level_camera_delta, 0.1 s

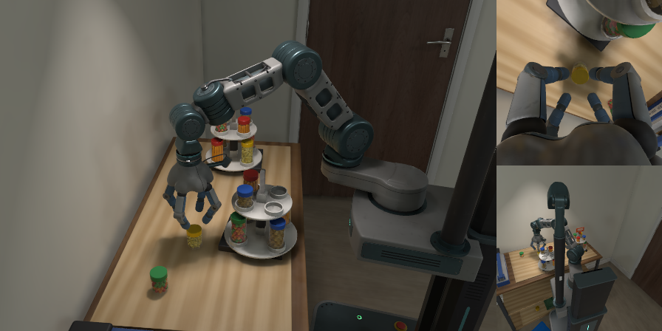R -132 694 915, 0 100 0, -35 0 -94, 55, tips 0 -37 157, 36 0 157, 0 37 158, -37 0 157. Base. Camera 806, 1 51 86, 100 -2 0

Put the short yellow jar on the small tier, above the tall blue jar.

R501515498500500501501t500499500i500500500m500500500r501500500 B500500500
